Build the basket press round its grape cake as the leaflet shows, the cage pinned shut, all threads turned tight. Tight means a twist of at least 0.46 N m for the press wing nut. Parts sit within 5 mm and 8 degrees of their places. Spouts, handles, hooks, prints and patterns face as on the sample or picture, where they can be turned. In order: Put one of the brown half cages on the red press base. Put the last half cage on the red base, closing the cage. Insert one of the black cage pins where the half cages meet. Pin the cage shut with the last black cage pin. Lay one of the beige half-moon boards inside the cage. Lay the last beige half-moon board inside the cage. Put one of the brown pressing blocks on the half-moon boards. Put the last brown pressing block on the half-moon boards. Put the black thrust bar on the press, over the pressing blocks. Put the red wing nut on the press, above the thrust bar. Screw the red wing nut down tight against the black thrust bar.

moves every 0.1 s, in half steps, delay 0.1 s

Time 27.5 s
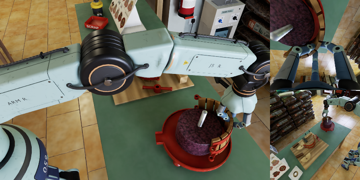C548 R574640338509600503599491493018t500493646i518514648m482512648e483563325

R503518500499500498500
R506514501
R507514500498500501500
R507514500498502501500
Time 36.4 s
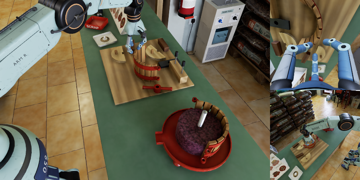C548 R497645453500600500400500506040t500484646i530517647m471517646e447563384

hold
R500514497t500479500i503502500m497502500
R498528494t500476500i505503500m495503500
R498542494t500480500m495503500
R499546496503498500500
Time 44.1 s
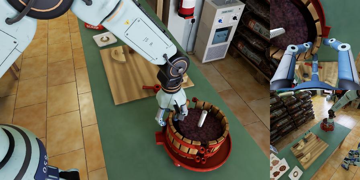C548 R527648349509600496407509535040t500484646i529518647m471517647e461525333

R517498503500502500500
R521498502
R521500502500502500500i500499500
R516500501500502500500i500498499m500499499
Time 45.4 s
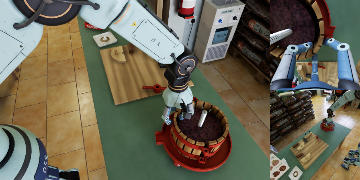C548 R532647349508600496408509537038t500484646i528516647m471517646e464528333

R508500501i502501500
R508500501500498500500i504498499
Ri505495498
R503500500i504492498
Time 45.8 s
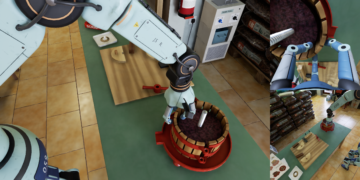C548 R534647350508600496407509536040t500484646i529520647m471517646e465529333

R500500500i502491498
R497500502i499493499
R497500502i495496500
Ri491501501
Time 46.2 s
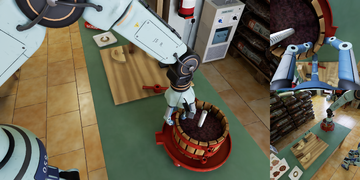C548 R534647350508600496407509536041t500484646i533513645m471517646e465529333

Ri489506502
Ri489510502
R500498500i496508501
R500488500i504501500
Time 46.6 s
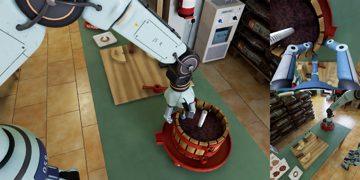C548 R534647350508600496407509536037t500484646i523518647m471517646e464529333

R500470500i507496499
R501444502i507496499
R507430510502506499500
R530450540505528496500
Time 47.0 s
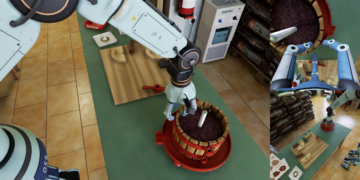C548 R534640350508600496407509536039t500484646i527518647m471517646e462525332

R552482571509548496500
R564508587512558496500
R565518589514560495500
R564522587512560493500
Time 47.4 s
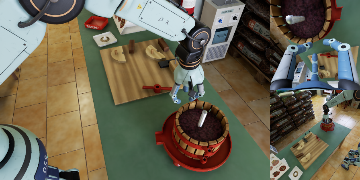C548 R543634363510599499422509562040t500484646i529517647m471517646e465531337

R563522585514558495500
R561522579514554495500
R554520570514548495500
R538516552510536497500
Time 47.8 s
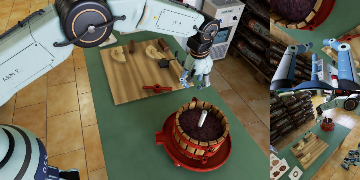C548 R557639381514599502456504590040t500484646i529517647m471517646e472550346

R524510532506520498500
R512504516503510498500
hold
hold
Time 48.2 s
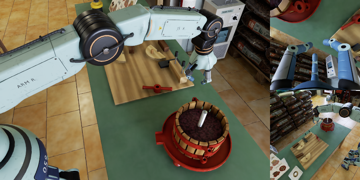C548 R563642389516599504474500597040t500484646i529517647m471517646e475564350

hold
R502500499
B500502500
B500507500
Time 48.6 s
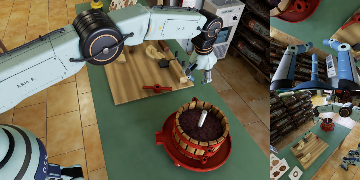C548 R563641389516599504474500597040t500484646i529517647m471517646e475564350

B500512500
B501516500
B501520500
B501524500
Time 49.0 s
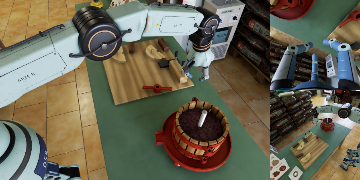C548 R562641395517599505474500597040t500484646i529517647m471517646e474564355

B501527500
B501530500
B501533501
B502535501
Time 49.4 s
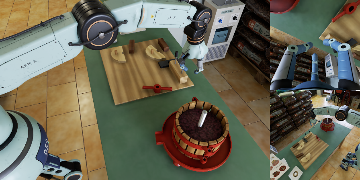C548 R559641406516599505474500597040t500484646i529517647m471517646e472564366

B502536500
B502538500
B501538500
B501537500
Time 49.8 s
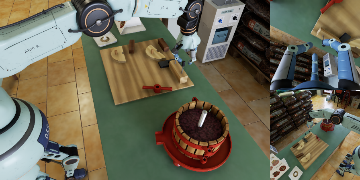C548 R555641423516599505474500597040t500484646i529517647m471517646e468564381

B502536500
B502534501
B501533501
B501530500
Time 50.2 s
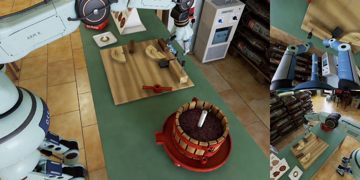C548 R552642438516599504474500597040t500484646i529517647m471517646e464564397

B501528500
B501524500
B501520500
B501515500
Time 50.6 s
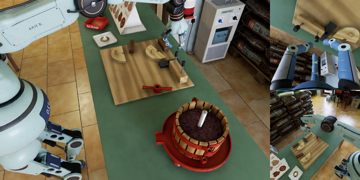C548 R548641450517599504474500597040t500484646i529517647m471517646e461564411

B501511500
B500506500
hold
hold
